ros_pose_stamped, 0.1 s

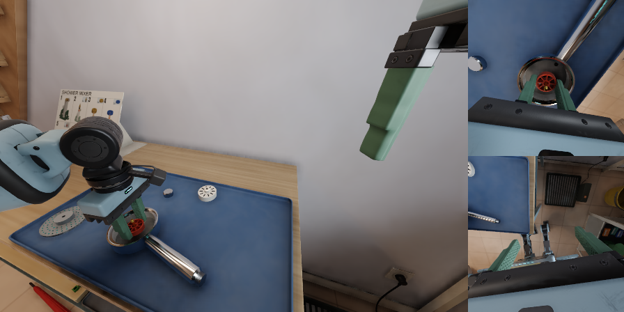R 387 -192 286, 0 0 -100, 0 -100 0, 110. L 494 230 36, 0 1 -100, -98 17 0, 36. Base. Camera 255 0 346, 88 0 -48, 0 -100 0
right_pose: {position: {x: 0.3868, y: -0.1917, z: 0.2863}, orientation: {x: -1.000, y: 0.000, z: -0.001, w: 0.001}}
right_gripper: {position: 0.1100}
left_pose: {position: {x: 0.4937, y: 0.2298, z: 0.0362}, orientation: {x: -0.642, y: 0.766, z: 0.004, w: 0.001}}
left_gripper: {position: 0.0365}
base: {forward: 0.0000, left: 0.0000, turn_left: 0.000}

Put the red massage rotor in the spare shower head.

left_pose: {position: {x: 0.4937, y: 0.2298, z: 0.0302}, orientation: {x: -0.642, y: 0.766, z: 0.004, w: 0.001}}
left_gripper: {position: 0.0305}
base: {forward: -0.0002, left: 0.0003, turn_left: 0.000}
